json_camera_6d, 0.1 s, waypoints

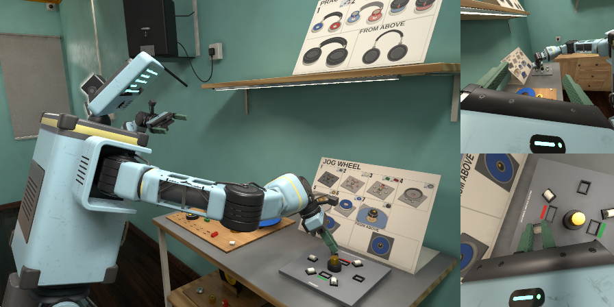R 323 290 989, 54 84 -2, -32 19 -93, 17. L -229 -120 1310, 76 15 -64, -61 51 -60, 110. Base. Camera 538, -5 -98 -19
{"right": {"position": [0.323, 0.290, 0.989], "rotation": [0.776, -0.509, -0.372, -0.321, 0.188, -0.928], "gripper": 0.017}, "left": {"position": [-0.229, -0.120, 1.310], "rotation": [-0.234, -0.844, -0.482, -0.610, 0.513, -0.603], "gripper": 0.110}, "base": [0.000, 0.000, 0.000]}

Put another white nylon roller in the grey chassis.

{"right": {"position": [0.326, 0.294, 0.990], "rotation": [0.781, -0.510, -0.361, -0.306, 0.191, -0.933], "gripper": 0.000}, "left": {"position": [-0.229, -0.120, 1.310], "rotation": [-0.231, -0.845, -0.483, -0.611, 0.512, -0.604], "gripper": 0.110}, "base": [0.000, 0.000, 0.000]}
